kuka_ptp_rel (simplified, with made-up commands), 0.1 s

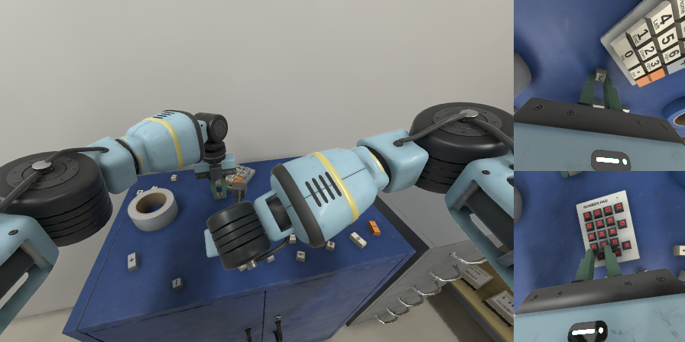R joints 126 12 -107 118 -119 78 104, 455 15 29, 51 7 -86, 14 -99 0, 20. L joints 118 1 -103 39 108 -90 44, 620 60 21, -16 -2 -99, 12 -99 0, 17. Torso joints 416. Base. Camera 195 -9 435, 78 -8 -62, -11 -99 0

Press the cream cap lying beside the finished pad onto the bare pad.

R: PTP_REL {A1 -0.06, A2 0.00, A3 0.04, A4 -0.04, A5 -0.02, A6 0.04, A7 -0.05}
R: GRIP(29.6)
L: PTP_REL {A1 -0.02, A2 -0.01, A3 0.00, A4 -0.06, A5 0.00, A6 0.00, A7 -0.04}
L: GRIP(14.9)
